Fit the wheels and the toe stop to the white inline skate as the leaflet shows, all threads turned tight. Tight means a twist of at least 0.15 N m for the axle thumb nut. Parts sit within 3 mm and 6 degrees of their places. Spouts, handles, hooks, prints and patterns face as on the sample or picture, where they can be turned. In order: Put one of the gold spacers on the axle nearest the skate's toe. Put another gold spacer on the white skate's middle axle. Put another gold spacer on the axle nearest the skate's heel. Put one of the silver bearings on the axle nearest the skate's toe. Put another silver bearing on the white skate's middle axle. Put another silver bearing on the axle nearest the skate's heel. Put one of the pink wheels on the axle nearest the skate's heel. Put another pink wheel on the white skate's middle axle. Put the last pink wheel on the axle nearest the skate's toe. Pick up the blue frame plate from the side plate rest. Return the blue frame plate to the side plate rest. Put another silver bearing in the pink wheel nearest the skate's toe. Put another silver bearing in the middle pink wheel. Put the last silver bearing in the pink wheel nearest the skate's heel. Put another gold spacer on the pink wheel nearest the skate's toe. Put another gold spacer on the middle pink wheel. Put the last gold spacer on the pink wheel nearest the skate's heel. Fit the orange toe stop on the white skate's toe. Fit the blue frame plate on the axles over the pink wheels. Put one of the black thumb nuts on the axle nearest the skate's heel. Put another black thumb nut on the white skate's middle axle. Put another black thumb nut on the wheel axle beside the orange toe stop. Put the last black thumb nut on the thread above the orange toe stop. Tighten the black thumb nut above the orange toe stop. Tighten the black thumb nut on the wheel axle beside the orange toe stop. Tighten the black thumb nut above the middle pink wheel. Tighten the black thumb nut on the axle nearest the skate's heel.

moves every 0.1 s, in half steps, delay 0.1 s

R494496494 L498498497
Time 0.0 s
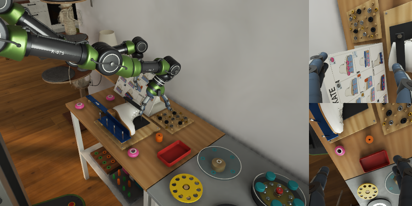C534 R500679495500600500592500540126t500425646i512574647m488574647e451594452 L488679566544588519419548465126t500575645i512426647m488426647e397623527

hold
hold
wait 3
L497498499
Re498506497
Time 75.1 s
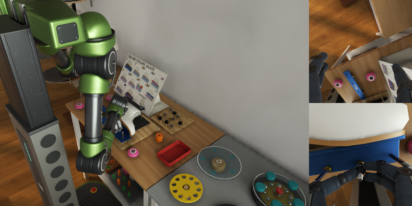C534 R444728508500600500559500419010t500487628i512513631m488513631e440681409 L391688658500600500598500518126t500575645i512426647m488426647e370669577

hold
hold
R501504497
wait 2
R501502497t500502499i500498499m500498499
R501498497t500501500i500499500m500499500
R501482497t500499500i500501500m500501500
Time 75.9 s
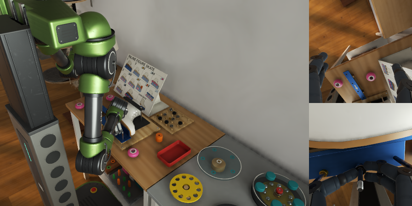C534 R444730509500600500559500419010t500487627i512514631m488514631e440681409 L391688658500600500598500518126t500575645i512426647m488426647e370669577

R501462497t500497500i500503500m500503500
R501434497t500496500i500504500m500504500
R501414497i500504500m500504500
R508398497500502500500t500497501
R524394497498506501500
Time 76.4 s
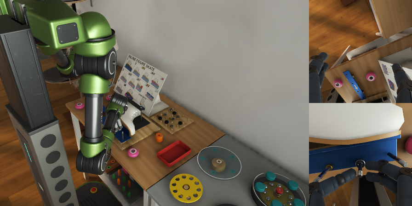C534 R444722508500600501559500419017t500483628i512517631m488517631e440681410 L391688658500600500598500518126t500575645i512426647m488426647e370669577

R568414495498514501500
R614442494498522501500t500499501i500500499
R651476495499528498500
R666498502499530498500
R673508516499530498500
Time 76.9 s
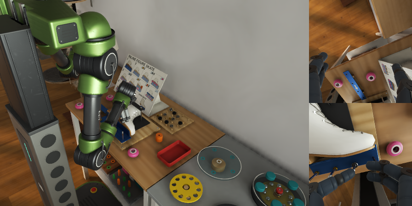C534 R459707508499600500550500413020t500481629i512518631m488518631e435684420 L391688658500600500598500518126t500575645i512426647m488426647e370669577

R673512531499530498500
R670512549499530498500
R665514564499530498500
R660518574501532497500
R654524583501536497500
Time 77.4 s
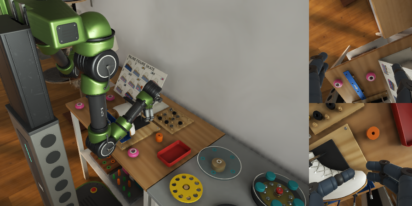C534 R496709517499600499529500404020t500481629i512518630m488518631e448687446 L391688658500600500598500518126t500575645i512426647m488426647e370669577

R647536587501538497500
R638552588501540497500
R613584575501534497500
R586610557501526497500
R552612534502516499500
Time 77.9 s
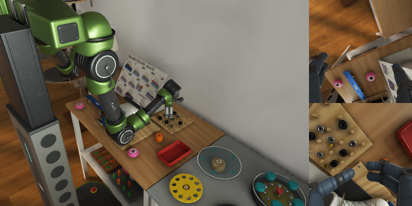C534 R521717532499600499506499400020t500481629i512518630m488518631e462685458 L391688658500600500598500518126t500575645i512426647m488426647e370669577

R527596516
R508562505
hold
R499512498
hold
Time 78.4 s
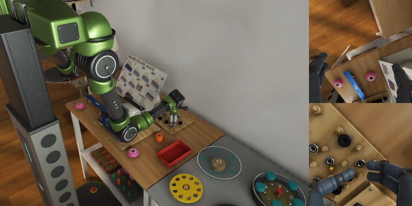C534 R528734537499600499499499400020t500481629i512518630m488518631e465684461 L391688658500600500598500518126t500575645i512426647m488426647e370669577

hold
hold
R499514498502502499500
R499526498
R497532499
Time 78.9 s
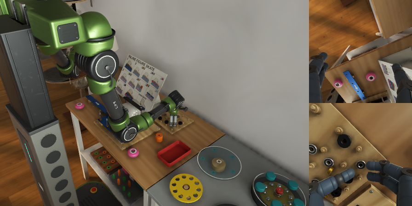C534 R528736537500600500499500400020t500481629i512518630m488518631e464684460 L391688658500600500598500518126t500575645i512426647m488426647e370669577

R499528498
R499520498
hold
hold
hold
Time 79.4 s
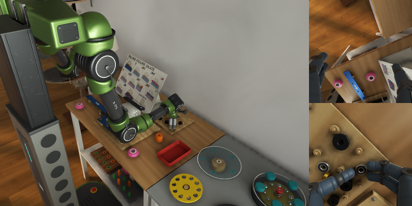C534 R528740537500600500499500400020t500481629i512518630m488518631e464684460 L391688658500600500598500518126t500575645i512426647m488426647e370669577

hold
Rt500504500i500496500m500495500
Rt500505500i500495500
Rm500495500
Rt500505500i500495500m500495500
Rt500500501i500495500m500499499
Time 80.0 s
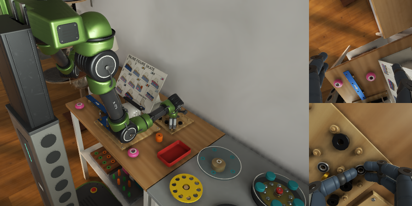C534 R528740537500600500499500400012t500485629i512514631m488514631e464684460 L391688658500600500598500518126t500575645i512426647m488426647e370669577

Rt500501499i500499499m500498499
Rt500503498i500498498m500497498
Rm500497498
Rt500505498i500496498m500495498
Rt500506497
Rm500494498
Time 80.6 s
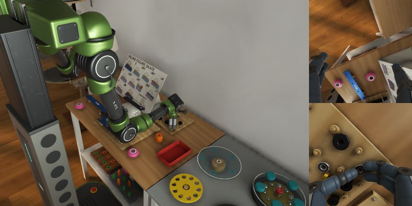C534 R528740537500600500499500400009t500486629i512513630m488513631e464684460 L391688658500600500598500518126t500575645i512426647m488426647e370669577

Ri500495498m500494497
Rt500507497m500493497
hold
Rt500508496i500494497
R501494497t500509495m500492496
R501484497
R501464497t500510494i500493496m500491495
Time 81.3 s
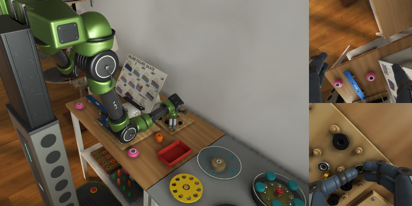C534 R528740537500600500499500400009t500487629i512513631m488513631e464684460 L391688658500600500598500518126t500575645i512426647m488426647e370669577

R499440498
R491412494499498498500
R477384486500496500500
R451378471500490500500
R421392453500486500500
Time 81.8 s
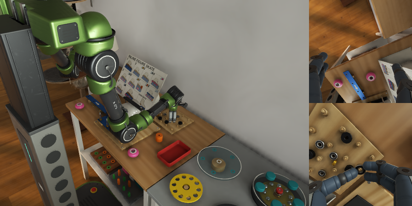C534 R526725536500600500500500400009t500487629i512513631m488513631e464684460 L391688658500600500598500518126t500575645i512426647m488426647e370669577

R392418438498480501500
R371444430498476501500
R358462428498474501500
R351474433498472501500
R349478439499470503500
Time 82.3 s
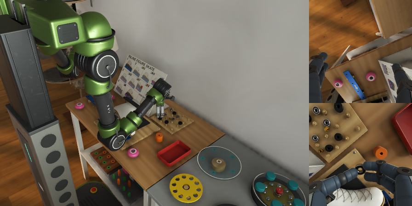C534 R503711524501600500514500401009t500487629i512513631m488513631e452687450 L391688658500600500598500518126t500575645i512426647m488426647e370669577

R345480449499470503500
R342480462501468502500
R339482476501468502500
R337482489501468502500
R337482500499470503500
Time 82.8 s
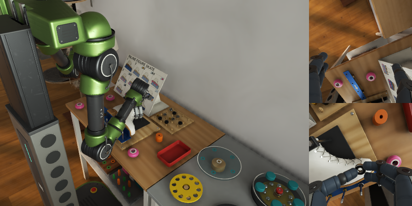C534 R472707516501600500535500406009t500487629i512513631m488513631e439687433 L391688658500600500598500518126t500575645i512426647m488426647e370669577

R337482510499470503500
R337484519499470503500
R347502523501472502500
R364534524501476502500
R395560516501482502500
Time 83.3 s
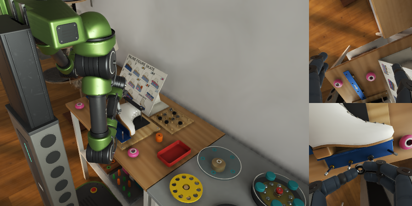C534 R441704519501600500552499415009t500487629i512513631m488513631e444686427 L391688658500600500598500518126t500575645i512426647m488426647e370669577

R434570511
R466558502
R487536499501498502500
R496516498
hold
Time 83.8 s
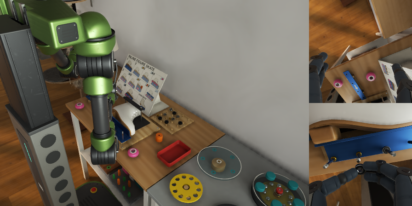C534 R430715521500600500558500418009t500487629i512513631m488513631e448686425 L391688658500600500598500518126t500575645i512426647m488426647e370669577

hold
hold
R505506504
R511512510t500508496i500495498m500492496
R511516510t500507496m500493496
R508518505t500506497i500496498
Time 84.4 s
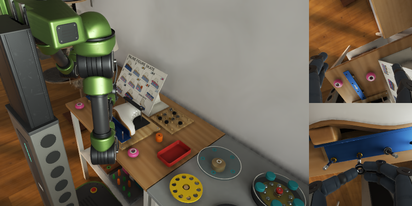C534 R431716522500600500558500418009t500487629i512513631m488513631e448686425 L391688658500600500598500518126t500575645i512426647m488426647e370669577

R503518501t500505497m500494496
R501520497i500497499m500494497
R501526497
R501534497m500495498
R499542498t500505498m500496498
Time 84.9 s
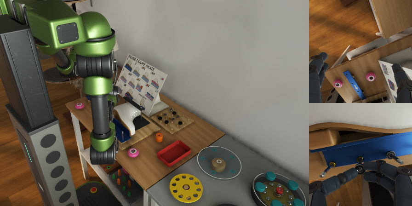C534 R432720523500600500558500418009t500486629i512513631m488512630e447686425 L391688658500600500598500518126t500575645i512426647m488426647e370669577

R501546497
R501546497
R501542497
R501528497
hold
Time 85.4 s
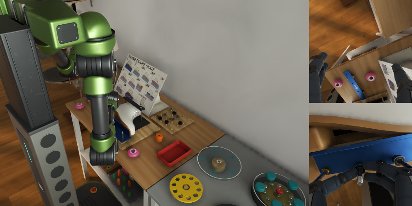C534 R432729523500600500558500418009t500486630i512513631m488512630e447685423 L391688658500600500598500518126t500575645i512426647m488426647e370669577

hold
hold
Rt500503498i500497498m500496498
R500500496t500501499i500498499m500498499
R500488496t500499500i500501500m500501500
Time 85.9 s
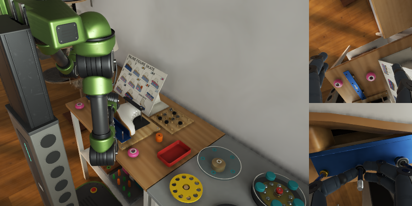C534 R432730523500600501558500418009t500487629i512513631m488513631e447685423 L391688658500600500598500518126t500575645i512426647m488426647e370669577

R500470496t500498501i500502500m500502500
R501442497t500497500i500504500m500504500
R501422497t500495500i500505500m500505500
R505406497t500496500m500503500
R516402495500502500500
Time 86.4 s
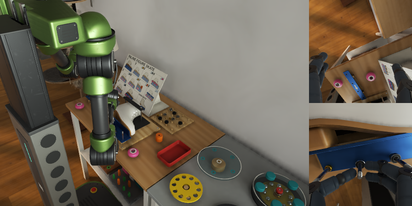C534 R432723523500600500558500418016t500484629i512516631m488516630e447685424 L391688658500600500598500518126t500575645i512426647m488426647e370669577

R554414488498508501500
R596434480498516501500i500500499
R634462473498522501500
R653486470500524500500
R662502472500526500500
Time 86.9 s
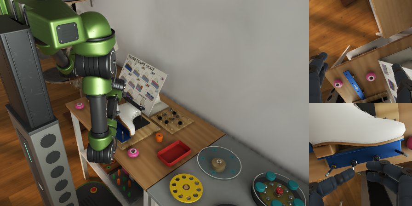C534 R444708521499600500552500415020t500481629i512518631m488518631e444686427 L391688658500600500598500518126t500575645i512426647m488426647e370669577

R665510477499528498500
R667510487499530498500
R669510498501532497500
R667508514501536497500
R665506529499538498500
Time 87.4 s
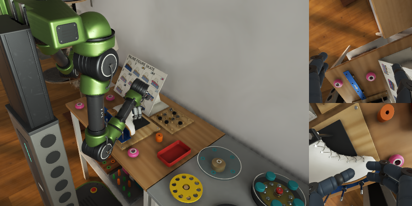C534 R476709518499600500535501406020t500481629i512518630m488518631e440687435 L391688658500600500598500518126t500575645i512426647m488426647e370669577

R657506550499538498500
R650510569499536498500
R641514586501534497500
R634516600501532497500
R626518610501530497500
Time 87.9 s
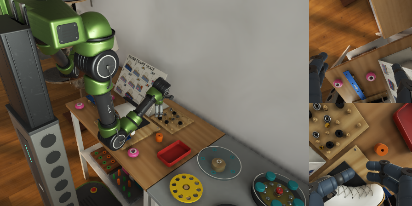C534 R507711528499600500511500401020t500481629i512518630m488518631e454687453 L391688658500600500598500518126t500575645i512426647m488426647e370669577

R620522616501526497500
R614532617502524499500
R604548614502522499500
R584576596502520499500
R562600572501514497500
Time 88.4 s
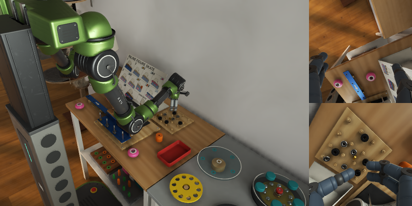C534 R531716551499600499492499400020t500481629i512518630m488518631e472679472 L391688658500600500598500518126t500575645i512426647m488426647e370669577

R537602543502510496500
R518586522
R504554507
R500528500502500499500
R499510498
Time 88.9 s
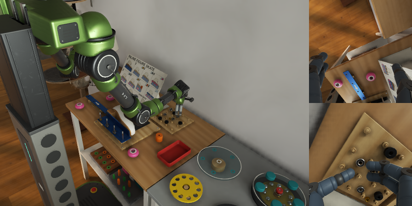C534 R539733561499600500485500401020t500481629i512518630m488518631e478674479 L391688658500600500598500518126t500575645i512426647m488426647e370669577

hold
hold
hold
R499512498500504500500
R499526498500508500500
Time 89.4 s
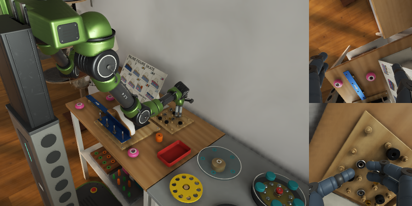C534 R539735561500600500485500401020t500481629i512518630m488518631e478674479 L391688658500600500598500518126t500575645i512426647m488426647e370669577

R499532498
R499530498
hold
R501510497
R501502497
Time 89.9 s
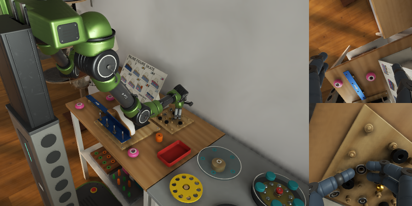C534 R539740561500600500482500402020t500481629i512518630m488518631e478674480 L391688658500600500598500518126t500575645i512426647m488426647e370669577

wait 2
Rt500504500i500495500m500495500
hold
Rt500504500m500495500
Rt500504500i500495500m500495500
Rt500500501i500495500m500499500
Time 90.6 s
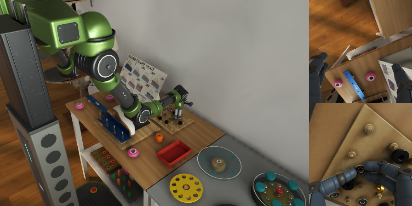C534 R539740561500600500482500402012t500485629i512514630m488514631e479674480 L391688658500600500598500518126t500575645i512426647m488426647e370669577

Rt500501500i500500499
Rt500503498i500498498m500497498
Rt500504498
Rt500505498i500496499m500496498
Rt500505497i500496498
Rt500506497i500495498m500495497
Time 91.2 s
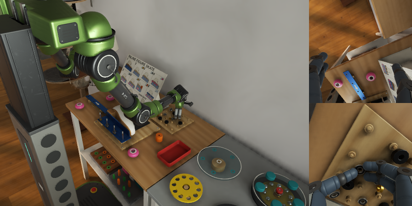C534 R539740561500600500482500402009t500486629i512513631m488512631e479674480 L391688658500600500598500518126t500575645i512426647m488426647e370669577

Rm500494497
Ri500494497
Rt500507496
hold
Rt500508495i500493496m500493496
R499498498
R499490498
R499474498t500509495i500492496m500491496
R501448497
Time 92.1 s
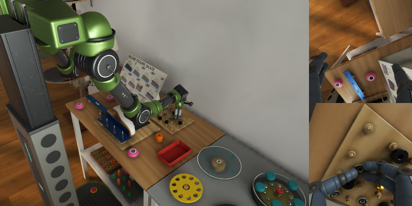C534 R539740561500600500482500402009t500486629i512513631m488512631e478674480 L391688658500600500598500518126t500575645i512426647m488426647e370669577

R500422496
R491390489
R479368478500496500500
R458366456500492500500
R433382431500486500500
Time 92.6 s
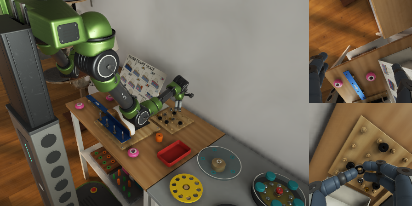C534 R538721559500600500483500401009t500486629i512513631m488512631e477675478 L391688658500600500598500518126t500575645i512426647m488426647e370669577

R408416409500482500500
R389448398498478501500
R373468395498476501500
R364478404498472501500
R354480417498470501500
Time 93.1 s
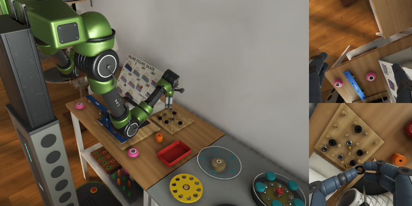C534 R518707542501600501496501400009t500486629i512513631m488512631e466683466 L391688658500600500598500518126t500575645i512426647m488426647e370669577

R345480434499468503500
R339480454499466503500
R337480473499466503500
R336482494498466501500
R334484510498466501500
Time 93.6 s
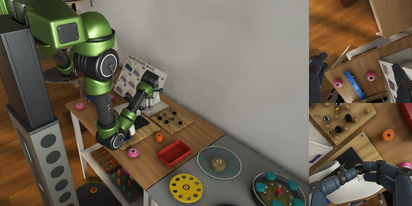C534 R487703532501600500518500402009t500486629i512513631m488512631e450687450 L391688658500600500598500518126t500575645i512426647m488426647e370669577

R334486521499464503500
R333490524499466503500
R331498521499466503500
R331508516501468502500
R331518509501470502500
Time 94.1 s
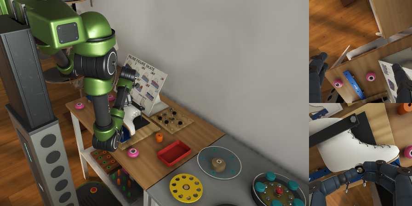C534 R455701536501600499540499408009t500486629i512513631m488512631e447687446 L391688658500600500598500518126t500575645i512426647m488426647e370669577

R332530504501472502500
R341546498502474503500
R356560493502478503500
R393566491499484503500
R429562492499490503500
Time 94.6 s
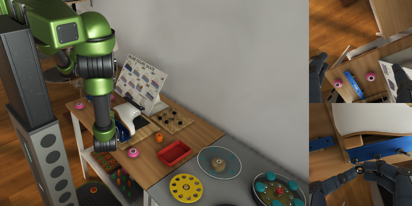C534 R422710537501600500556499417009t500486629i512513631m488512631e446687444 L391688658500600500598500518126t500575645i512426647m488426647e370669577

R465544496
hold
hold
R498502497
hold
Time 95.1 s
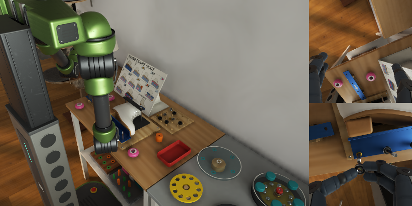C534 R418715536500600500558500419009t500486629i512513631m488512631e446687442 L391688658500600500598500518126t500575645i512426647m488426647e370669577

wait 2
R507504503t500508496m500492496
R513510509t500507497i500493496m500494496
R511516510t500506497i500494496
R506518506t500506497i500495497m500496497
R503516501502500499500t500505497i500496498m500497498
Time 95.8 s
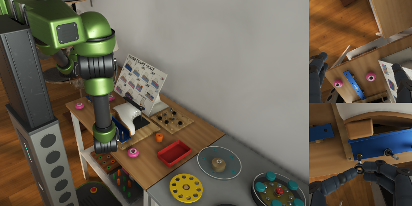C534 R419717537500600499558500419009t500485630i512512630m488511630e446687443 L391688658500600500598500518126t500575645i512426647m488426647e370669577

R501518497i500497498m500497499
R501526497
R501536497
R501542497t500504498i500497499
R501546497
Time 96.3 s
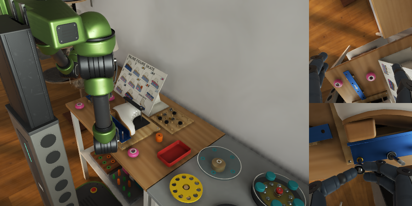C534 R419721538500600500558500419009t500486629i512512630m488512631e446687442 L391688658500600500598500518126t500575645i512426647m488426647e370669577

R499544498
R499540498
R499528498
hold
hold
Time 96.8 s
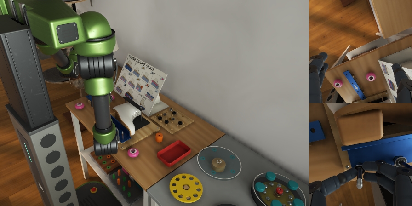C534 R419730538500600500558500419009t500486629i512512630m488512631e447687440 L391688658500600500598500518126t500575645i512426647m488426647e370669577

hold
hold
Rt500502500i500498499m500498499
R500502496t500500501i500499500m500499500
Rt500498500i500501500m500501500
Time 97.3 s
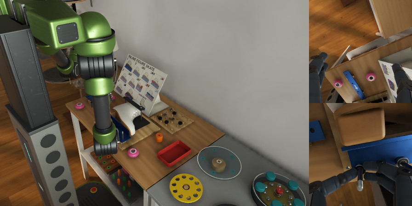C534 R419730538500600500558500418009t500486629i512513631m488513631e447687440 L391688658500600500598500518126t500575645i512426647m488426647e370669577

Rt500496500i500503500m500503500
hold
R501500497i500503500m500503500
R501498497t500498501
Rt500499500
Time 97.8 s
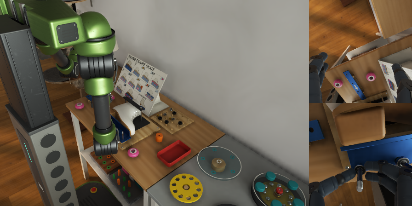C534 R419731538500600500558500419016t500483629i512516631m488516631e447687440 L391688658500600500598500518126t500575645i512426647m488426647e370669577

R501492497
R501480497m500501500
R501460497
R499436498t500500501
R499424498m500500499
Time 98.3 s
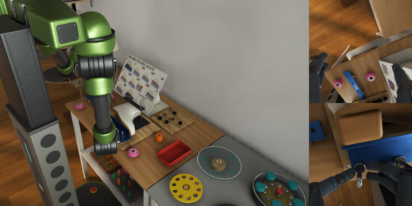C534 R419727538500600500558500419018t500482629i512517631m488517631e447687440 L391688658500600500598500518126t500575645i512426647m488426647e370669577

R499424498
R501442497
hold
R501484497
hold
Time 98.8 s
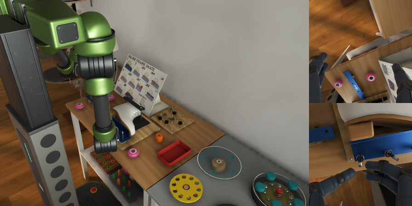C534 R419715538500600500558500419018t500482630i512517631m488517630e446687443 L391688658500600500598500518126t500575645i512426647m488426647e370669577

hold
hold
hold
R501492497e500492500 L501490497e501492502
R501480497e500480500 L501478497e501478502
R501464497e500462500 L501460497e500462500
